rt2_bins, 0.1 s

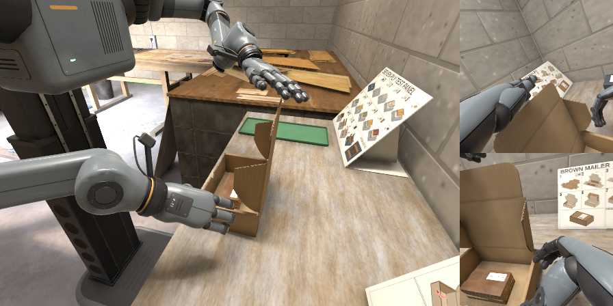R 440 -136 102, 4 67 -74, 99 -12 -6, 68, tips 17 4 124, 27 89 124, 6 89 125, -16 89 121. L 511 35 260, 12 -41 -90, -73 58 -36, 28, tips 59 -103 74, 33 -143 96, 6 -153 102, -22 -144 97. Base. Camera 572 -460 454, -22 82 -53, 96 26 0

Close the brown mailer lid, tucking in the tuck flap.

0 128 128 128 128 128 128 75 128 128 128 128 128 128 128 128 128 128 128 128 120 126 120 129 126 127 180 128 128 128 128 128 128 128 128 128 128 128 128 128 128 128
